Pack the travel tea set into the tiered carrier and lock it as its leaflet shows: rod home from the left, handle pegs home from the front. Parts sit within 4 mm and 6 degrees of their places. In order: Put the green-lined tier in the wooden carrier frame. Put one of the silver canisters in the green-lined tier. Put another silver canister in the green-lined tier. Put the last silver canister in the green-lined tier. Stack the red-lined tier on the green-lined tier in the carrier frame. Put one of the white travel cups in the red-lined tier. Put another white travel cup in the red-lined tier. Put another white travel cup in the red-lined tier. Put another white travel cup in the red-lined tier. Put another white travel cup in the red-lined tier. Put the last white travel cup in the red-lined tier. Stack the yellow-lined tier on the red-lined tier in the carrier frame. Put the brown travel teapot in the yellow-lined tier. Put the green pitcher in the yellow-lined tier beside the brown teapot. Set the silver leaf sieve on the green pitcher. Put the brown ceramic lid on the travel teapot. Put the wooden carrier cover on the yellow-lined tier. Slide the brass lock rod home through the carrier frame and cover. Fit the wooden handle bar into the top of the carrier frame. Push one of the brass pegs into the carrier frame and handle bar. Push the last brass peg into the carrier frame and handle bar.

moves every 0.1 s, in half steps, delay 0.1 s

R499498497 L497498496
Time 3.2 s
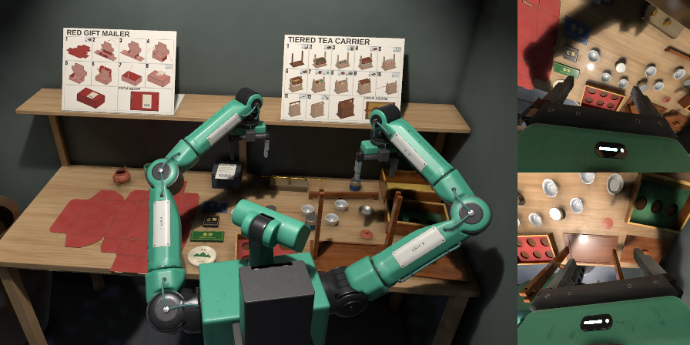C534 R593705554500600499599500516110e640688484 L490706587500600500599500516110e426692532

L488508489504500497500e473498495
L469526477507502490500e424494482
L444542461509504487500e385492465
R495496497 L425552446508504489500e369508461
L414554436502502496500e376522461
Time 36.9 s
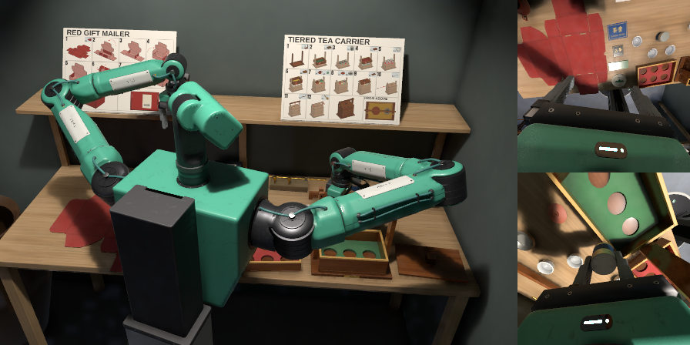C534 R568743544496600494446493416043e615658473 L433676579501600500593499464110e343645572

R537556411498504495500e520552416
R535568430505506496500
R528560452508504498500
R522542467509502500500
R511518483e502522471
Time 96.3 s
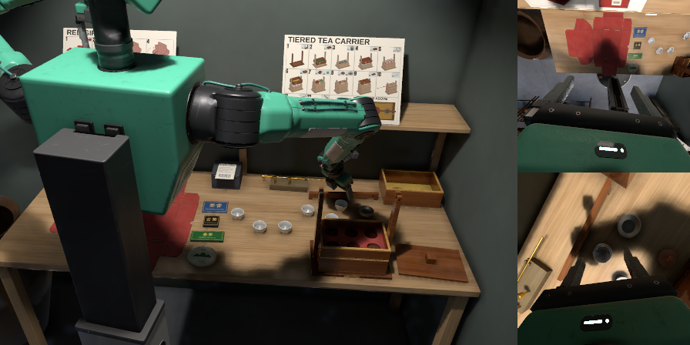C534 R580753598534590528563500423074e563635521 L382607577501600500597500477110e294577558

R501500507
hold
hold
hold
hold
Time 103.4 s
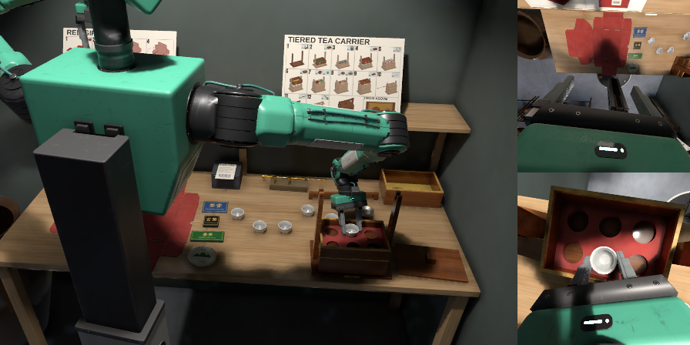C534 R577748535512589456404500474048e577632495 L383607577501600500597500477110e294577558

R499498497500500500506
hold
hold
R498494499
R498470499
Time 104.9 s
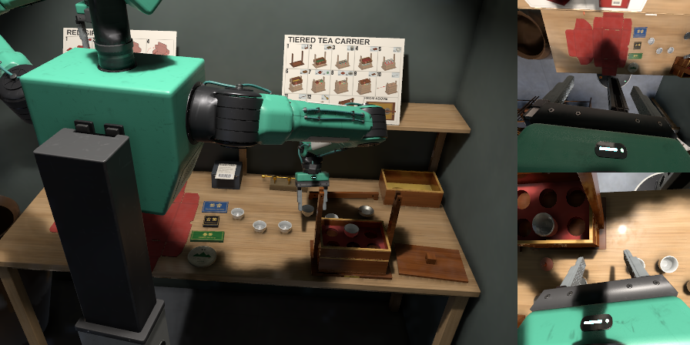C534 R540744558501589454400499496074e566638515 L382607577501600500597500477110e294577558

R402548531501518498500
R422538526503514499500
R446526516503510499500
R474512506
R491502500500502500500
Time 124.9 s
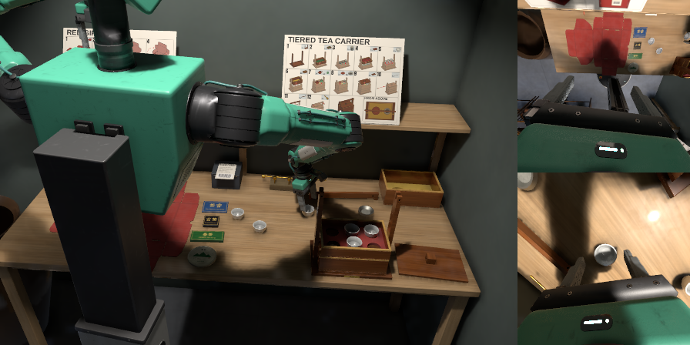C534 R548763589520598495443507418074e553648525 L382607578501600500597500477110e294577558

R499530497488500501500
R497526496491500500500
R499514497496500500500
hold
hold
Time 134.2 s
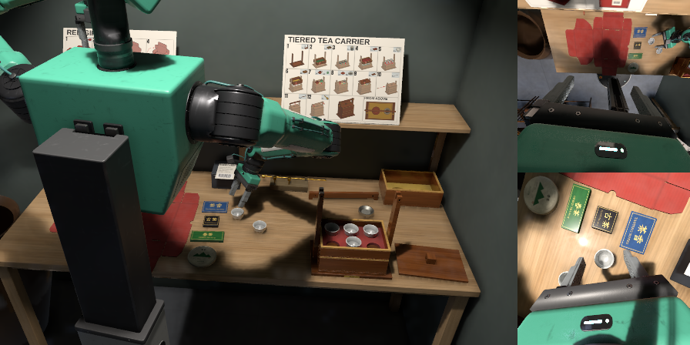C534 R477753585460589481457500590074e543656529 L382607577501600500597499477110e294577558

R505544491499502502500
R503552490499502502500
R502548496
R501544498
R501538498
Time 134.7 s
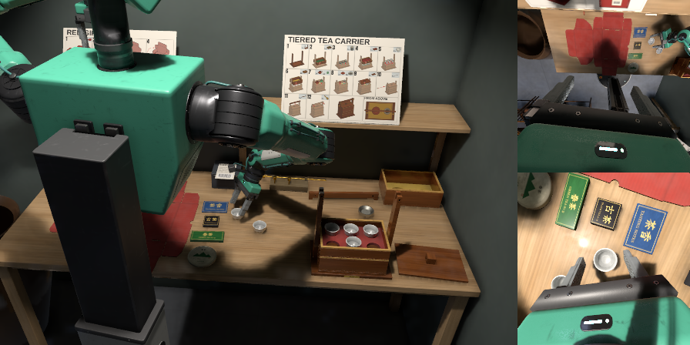C534 R478766584458589480457500590074e537663528 L382607577501600500597499477110e294577558

R499522497
hold
hold
R501498498500500500470
R501498498
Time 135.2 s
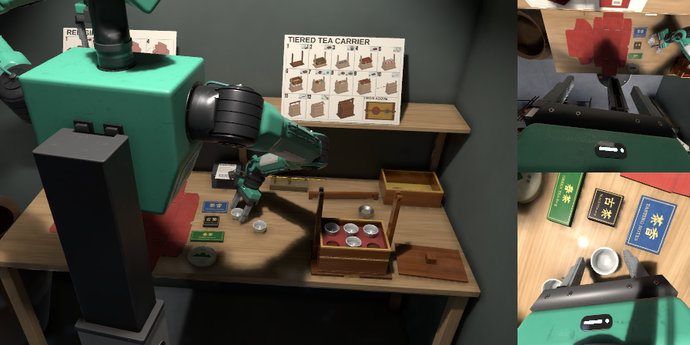C534 R478769583458589480457500591074e535665528 L382607577501600500597499477110e294577558

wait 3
R501498498500500500492
hold
hold
R504470497
R511442492
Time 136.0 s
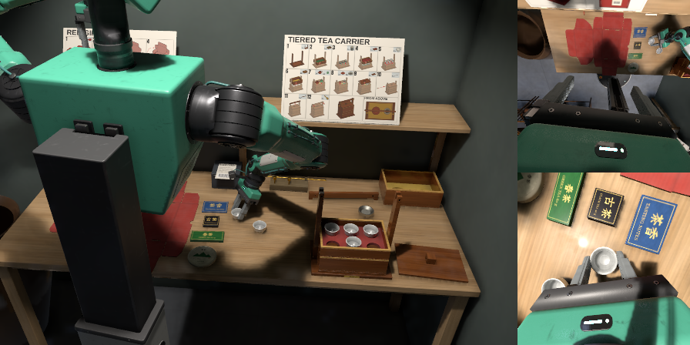C534 R479765584458589480458500591048e537663528 L382607578501600500597499477110e294577558

R538432480500498500500
R566436465500494500500
R589442457500492500500
R599446451498492499500
R598448448496492498500
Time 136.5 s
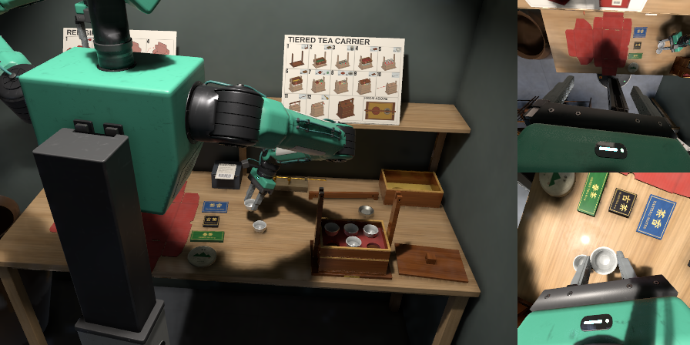C534 R496751575460589479453500588048e556651518 L382607577501600500597499477110e294577558

R598448448498492499500
R600452449498492499500e556452446
R603454451498492499500
R605460452499492497500
R609464454499492497500
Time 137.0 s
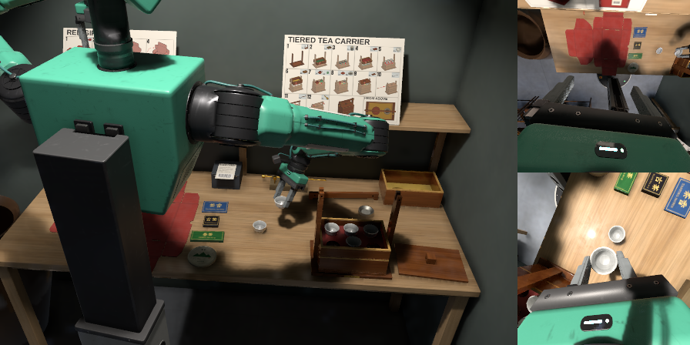C534 R527737561463590475447502585048e572639502 L382607577501600500597499477110e294577558

R609470454498492499500
R609474449498490499500
R605480440499490497500
R596486431499490497500
R581494416500490500500
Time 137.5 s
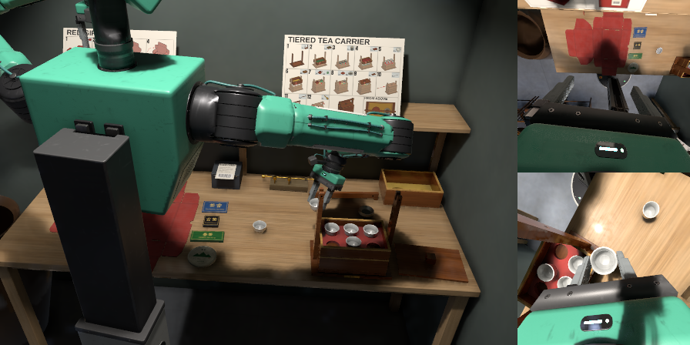C534 R554732545467590472439503579048e580631486 L383607577501600500597500477110e294577558

R561502403501490503500
R533518395501488503500
R508532400500486504500
R494536422500488504500
R489530449498492504500e500500491
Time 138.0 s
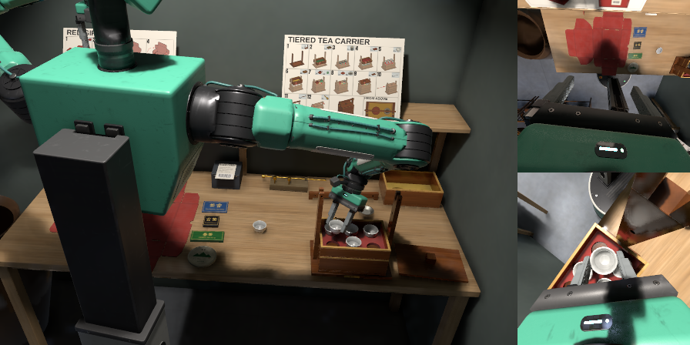C534 R560739521466589469431500573048e583627471 L383607577501600500597500477110e294577558

R488516476499496502500
hold
hold
hold
hold
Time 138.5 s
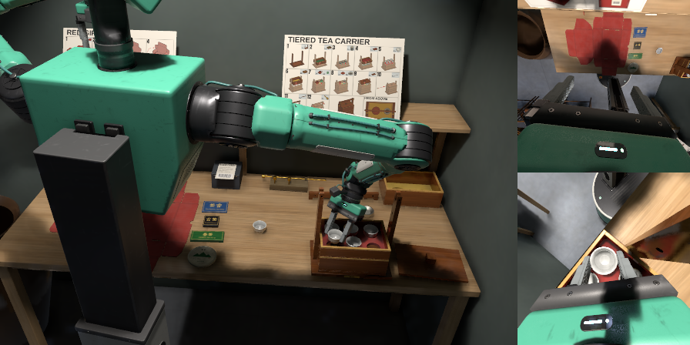C534 R559740520466589468431500572048e583627471 L383607577500600500597500477110e294577558

hold
hold
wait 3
R496498500
hold
hold
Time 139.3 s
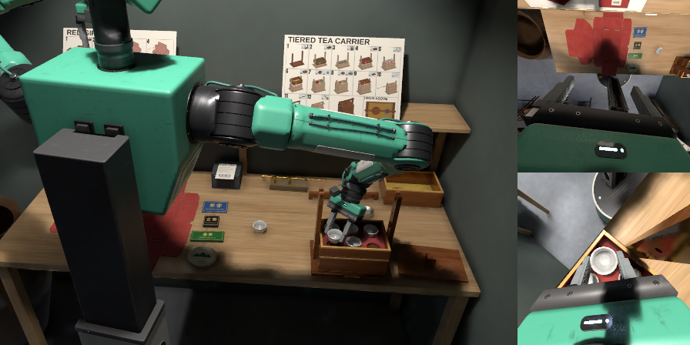C534 R559740520466589468431500572048e583627471 L383607577501600500597500477110e294577558

hold
R496508500501500498500
R495520502
R495522502
R497520501
R499518497
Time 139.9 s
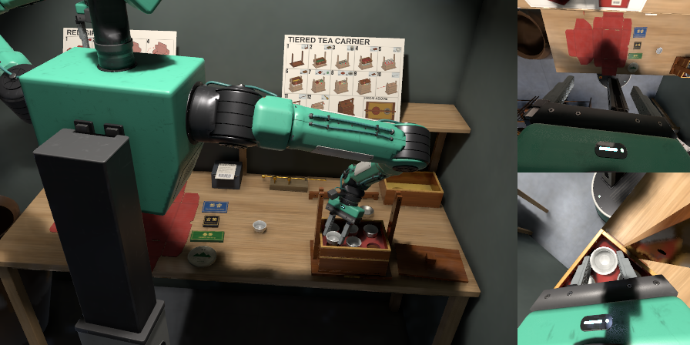C534 R558744521467589468431500572048e582630473 L383607577501600500597500477110e294577558

R499516497501498498500
R498510499
R498502499
hold
hold
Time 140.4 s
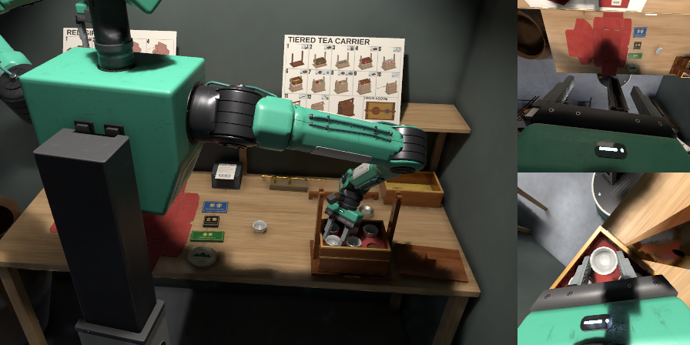C534 R558747521468589468430500571048e582631474 L383607577501600500597500477110e294577558

R498498499500500500515
R498498499500500500506
hold
R496498498500500500497
hold
hold
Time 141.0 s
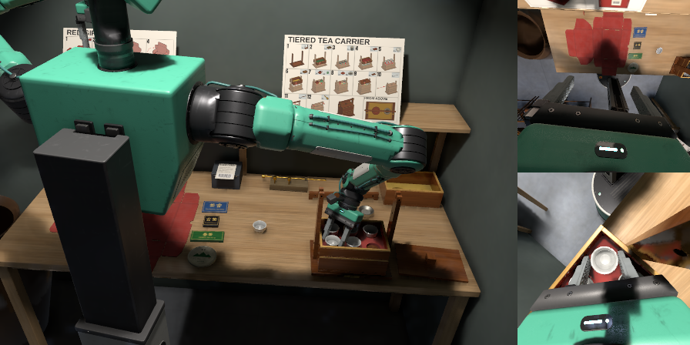C534 R558748521468589468430500571052e581631474 L383607577501600500597500477110e294577558

R500482500
R502454501
R511438522501496498500
R526442553503490499503
R541460584504484497500
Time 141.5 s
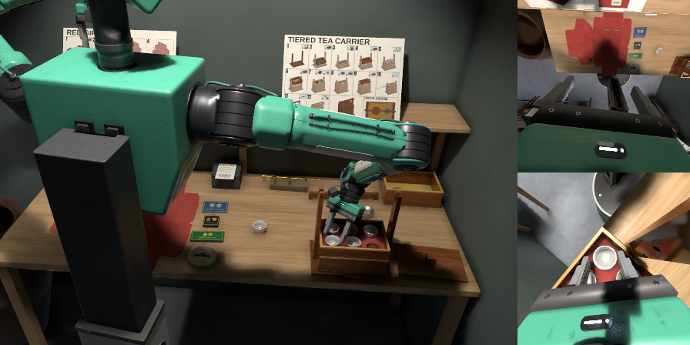C534 R560738524469590468428500570052e583628474 L383607577500600500597500477110e294577558

R550484602505482496500
R541500615505478496500e475528598
R518508619507472495500e467528607
R476514600508470493519
R426522569508470493500
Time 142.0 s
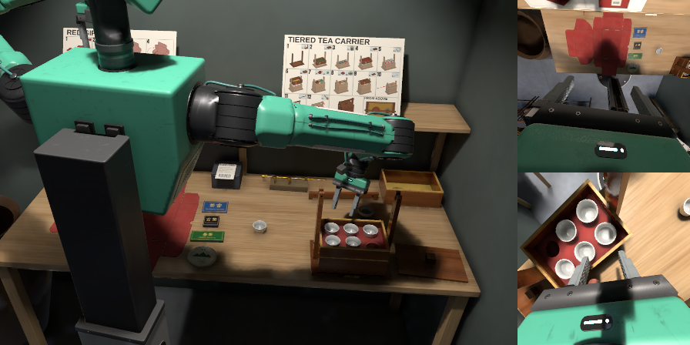C534 R568737555480592467414499551074e576634496 L383607578500600500597500477110e294577558

R393526538509472496500
R378526521508476498500
R376526511508478498500
R374528510508478498500
R375528513508480498500e465524549
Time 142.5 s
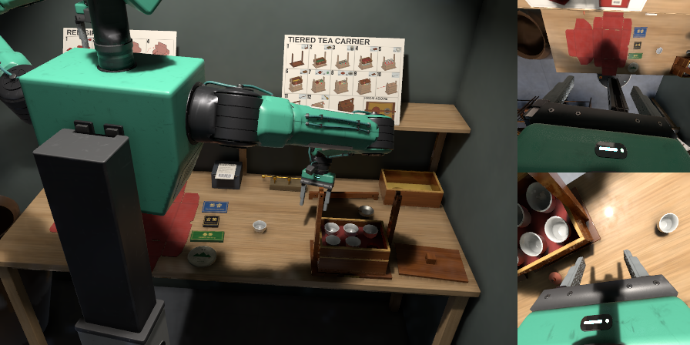C534 R537745562490595470405499530074e569640507 L382607577501600500597500477110e294577558

R377526513507480499500e460524553
R378524512507480499500
R379524510507480499500
R399520507505482498500
R423516504505486498500
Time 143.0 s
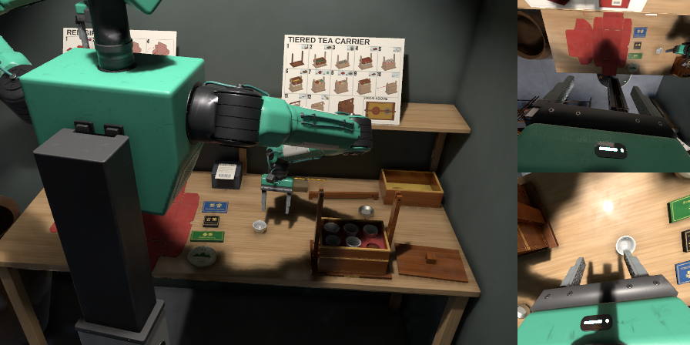C534 R506752565496597474401500512074e557647520 L382607577501600500597500477110e294577558

R453508502503492499500
R482502499
hold
hold
hold
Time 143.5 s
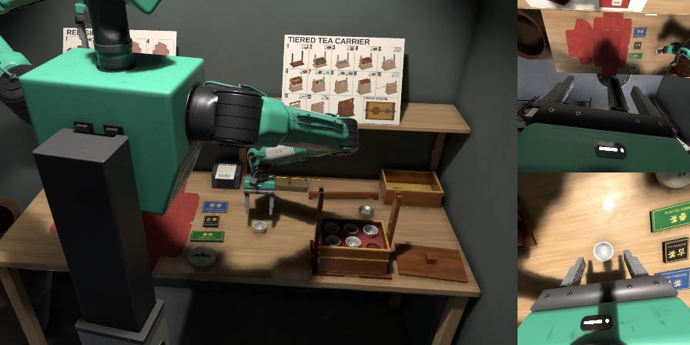C534 R500753565498597475400500509074e554649523 L382607577501600500597499477110e294577558

hold
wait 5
R501500498
hold
R501498498
hold
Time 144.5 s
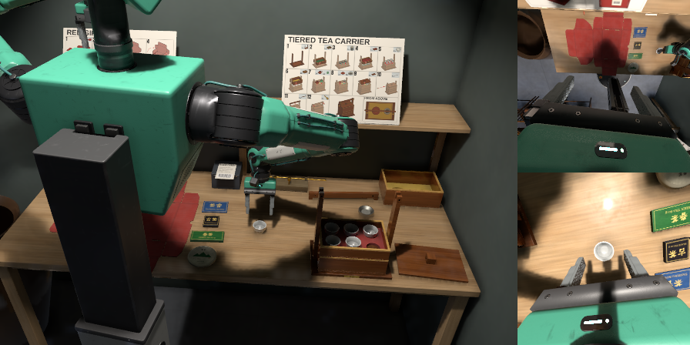C534 R500753566498597475400500509074e554649523 L382607577501600500597499477110e294577558

hold
R501522494502500501500
R501544489
R501552489
R501550494
R499544497
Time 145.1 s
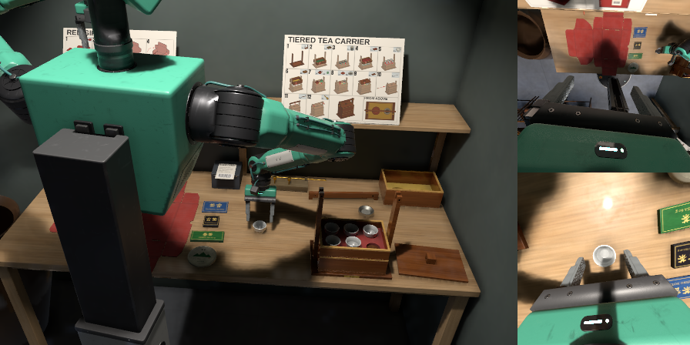C534 R500764564497597476400499509074e551655522 L382607577501600500597500477110e294577558

R499538497
R501522498
hold
hold
R501498498500498500469
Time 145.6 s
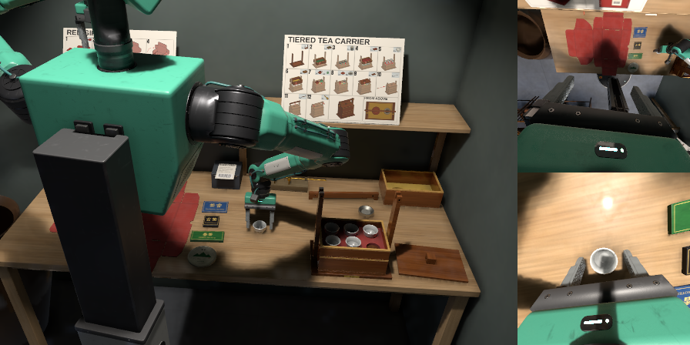C534 R500769564497597476400499509074e549658522 L382607577501600500597499477110e294577558

hold
hold
hold
hold
hold
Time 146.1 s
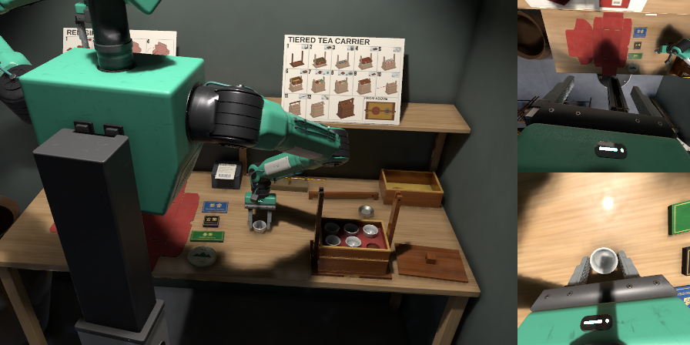C534 R500769564498597476400499508047e549658522 L382607577501600500597499477110e294577558

R499498497
hold
R501498498500500500495
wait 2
R502466496
R510434494500494500500
R538416489500474500500e545440492
R565412480499452502500
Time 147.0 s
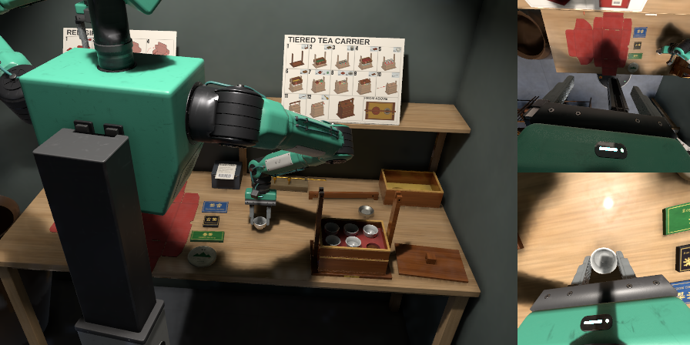C534 R503758563500597476400500500047e555650521 L382607577501600500597499477110e294577558

R586410476499438502500
R597414472497432501500
R601414472497430501500
R602416475498428504500
R603416473498424504500
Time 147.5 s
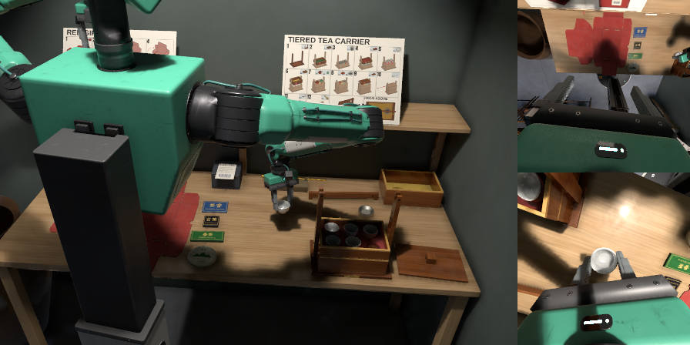C534 R526737557510597478415497447047e572631508 L382607577501600500597499477110e294577558

R602418471499422502500
R600426465501420503500
R597438459501420503500e538448400
R598454448503416504500e531454387
R595476437504418502500
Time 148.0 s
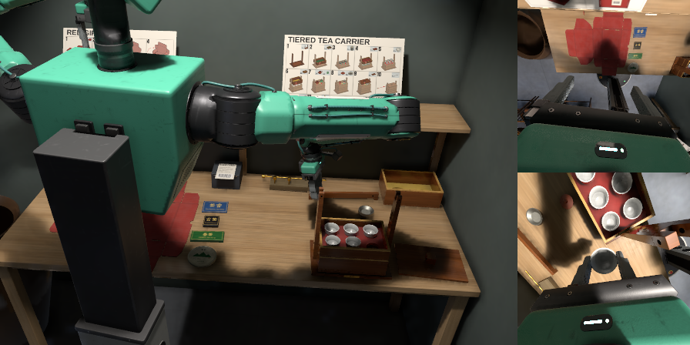C534 R555717547518598493482496402047e583616481 L383607577501600500597499477110e294577558

R592502429504420500500
R588524425504424500500
R585546423505432498500
R582562428505438496500
R575572436503446495500
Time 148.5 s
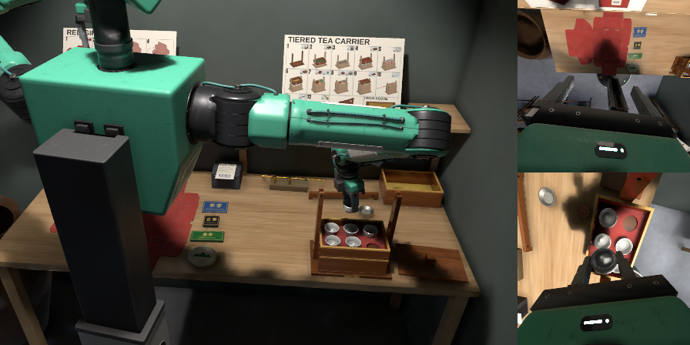C534 R577724530517598509541501409047e584612453 L383607577501600500597500477110e294577558

R568576446503454495500
R554562459503466495500
R536544471501476494500
R517522484
hold
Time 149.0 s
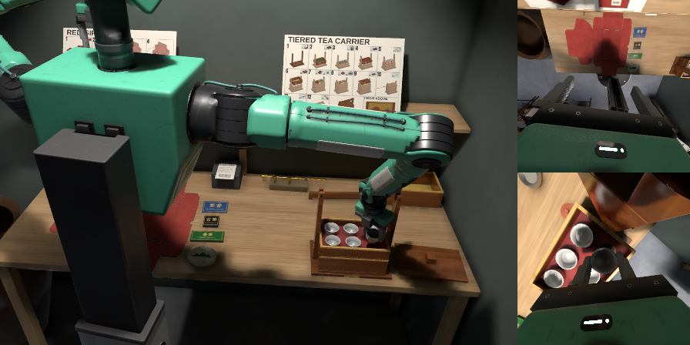C534 R592740519517597517569500428047e584614453 L383607577500600500597500477110e294577558

R498496499500500500500
hold
hold
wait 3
R496496498
R494496499
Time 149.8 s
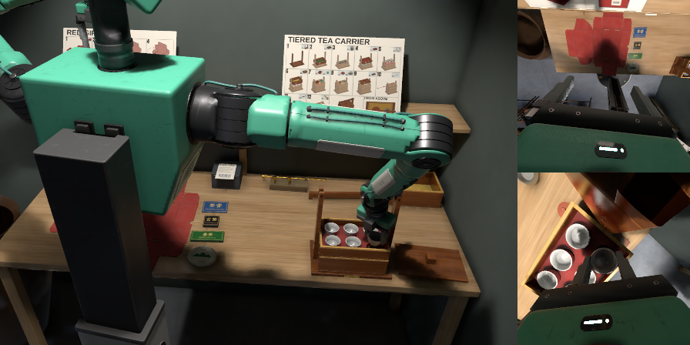C534 R592740518517597517569500428047e584614453 L383607577500600500597500477110e294577558

hold
hold
hold
R499508502
R499520502499502502500
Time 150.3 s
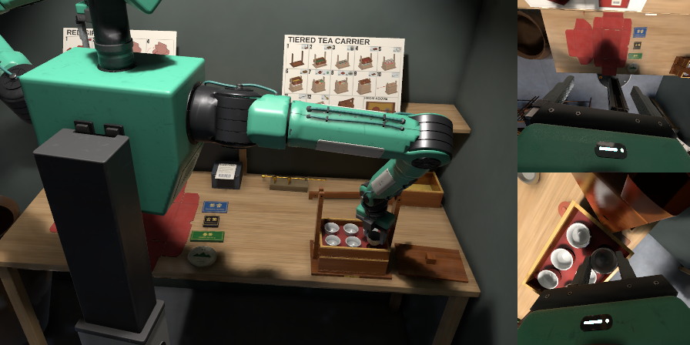C534 R592741519517597517569500428047e584614453 L383607577501600500597500477110e294577558

R497524501
R496522498
R496518498
R496516498
hold
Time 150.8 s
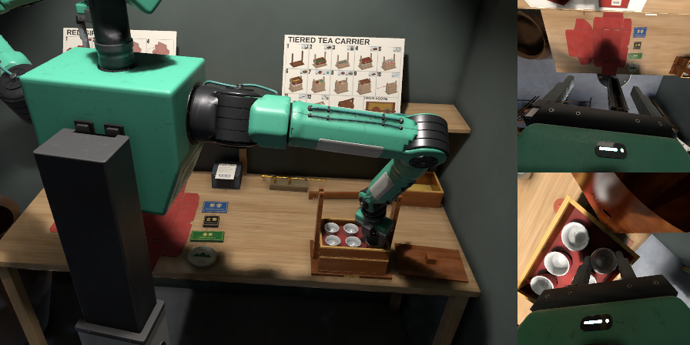C534 R592748519517597516569500427047e585617458 L383607577500600500597500477110e294577558

hold
hold
R498498499500500500515
R498498499500500500508
hold
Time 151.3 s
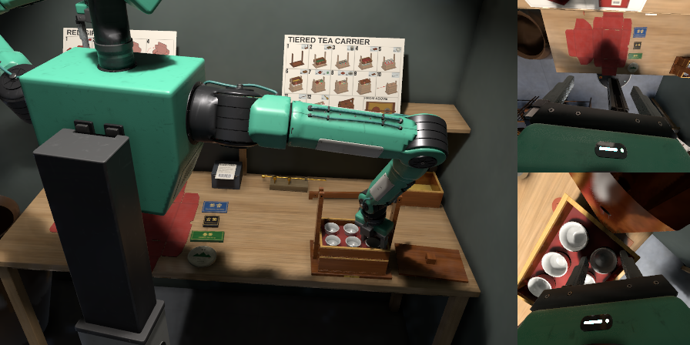C534 R592748519516597516569500427062e584617459 L383607577501600500597500477110e294577558

hold
hold
hold
R498480499
R498450499
R501416498
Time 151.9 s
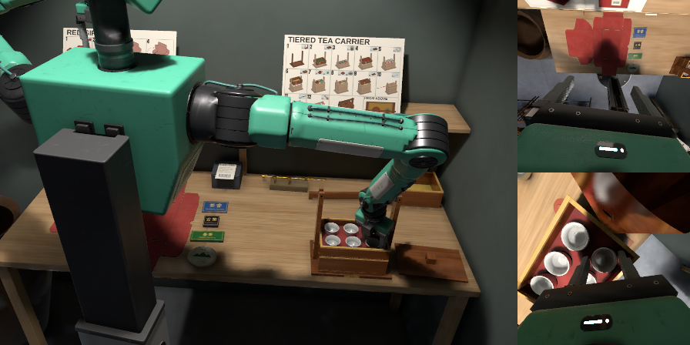C534 R592743519516597516569500427055e584615455 L383607577500600500597500477110e294577558

R501388498
R499372497498500499500
R499370497
R497368501e481480426
R495368502e478490431
